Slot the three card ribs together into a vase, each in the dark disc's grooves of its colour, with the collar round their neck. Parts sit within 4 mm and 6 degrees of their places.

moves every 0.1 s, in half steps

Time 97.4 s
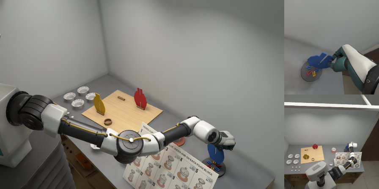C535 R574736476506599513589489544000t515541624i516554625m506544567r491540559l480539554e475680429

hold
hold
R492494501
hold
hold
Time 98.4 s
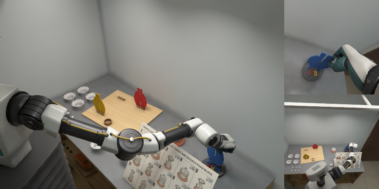C535 R574741475503599515589491544000t515541624i516554625m506544567r491540559l480539554e475681434

R491512499
R491502499
hold
hold
hold
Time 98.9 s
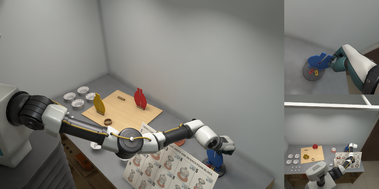C535 R574743475502599515589491544000t515541624i516554625m506544567r491540559l480539554e475682436

hold
R494498500
R493502499
R493504499500502500500
R493504499
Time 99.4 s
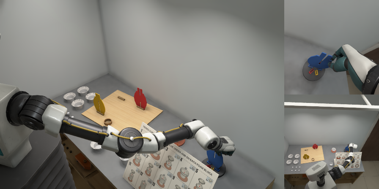C535 R574744475502599515590491544000t515541624i516554625m506544567r491540559l480539554e474683437

R494504500
R493504499
R492504501
R491504499
R492502501
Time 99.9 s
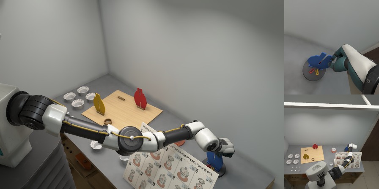C535 R574747475502599515590491543000t515541624i516554625m506544567r491540559l480539554e474683440

R493498499
hold
hold
hold
hold
R491494499
